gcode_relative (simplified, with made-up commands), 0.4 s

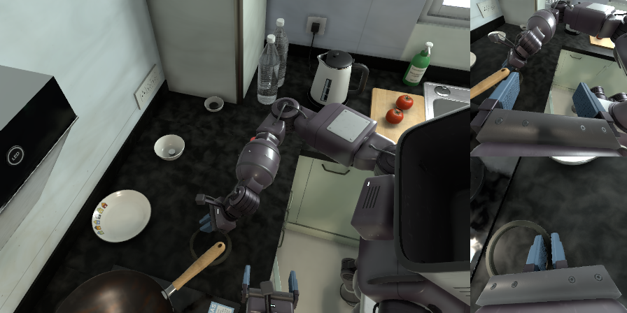R 780 21 77, 64 30 -71, 43 -90 0, 13. L 549 182 263, 20 -93 -30, -98 -19 -7, 94. Camera 538 435 1050, 19 -57 -80, -96 -29 -2

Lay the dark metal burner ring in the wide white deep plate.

T1 G91 G1 X95.6 Y-16.8 Z7.6 A0.3 B-0.1 C-11.2 S0.5
T2 G91 G1 X0.1 Y-0.2 Z0.0
